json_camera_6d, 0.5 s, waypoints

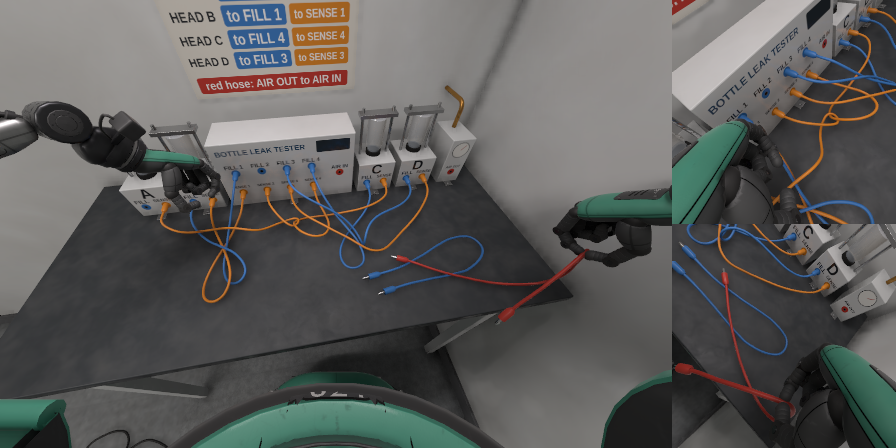R 403 52 380, 18 78 59, -40 -49 77, 0, tips 18 37 106, 19 52 108, 7 45 63, -10 43 56, -22 41 51. L -269 -42 480, 24 80 56, -34 61 -72, 14, tips 17 -27 106, 17 -67 107, 7 -44 74, -10 -40 66, -21 -39 60. Base. Head 0 47. Camera 1351, 0 -63 -78
{"right": {"position": [0.403, 0.052, 0.380], "rotation": [-0.898, 0.376, -0.227, -0.402, -0.494, 0.771], "gripper": 0.000, "thumb": [0.018, 0.037, 0.106], "index": [0.019, 0.052, 0.108], "middle": [0.007, 0.045, 0.063], "ring": [-0.010, 0.043, 0.056], "little": [-0.022, 0.041, 0.051]}, "left": {"position": [-0.269, -0.042, 0.480], "rotation": [0.909, 0.018, -0.416, -0.341, 0.605, -0.719], "gripper": 0.014, "thumb": [0.017, -0.027, 0.106], "index": [0.017, -0.067, 0.107], "middle": [0.007, -0.044, 0.074], "ring": [-0.010, -0.040, 0.066], "little": [-0.021, -0.039, 0.060]}, "base": [0.000, 0.000, 0.000], "head": [0.001, 0.821]}

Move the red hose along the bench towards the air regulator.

{"right": {"position": [0.395, 0.036, 0.415], "rotation": [-0.998, -0.047, 0.031, 0.053, -0.623, 0.780], "gripper": 0.000, "thumb": [0.019, 0.047, 0.100], "index": [0.022, 0.041, 0.101], "middle": [0.007, 0.045, 0.063], "ring": [-0.010, 0.043, 0.056], "little": [-0.021, 0.041, 0.051]}, "left": {"position": [-0.269, -0.042, 0.480], "rotation": [0.909, 0.018, -0.416, -0.341, 0.605, -0.719], "gripper": 0.014, "thumb": [0.017, -0.027, 0.106], "index": [0.017, -0.067, 0.107], "middle": [0.007, -0.044, 0.075], "ring": [-0.010, -0.041, 0.066], "little": [-0.022, -0.039, 0.059]}, "base": [0.000, 0.000, 0.000], "head": [0.001, 0.820]}
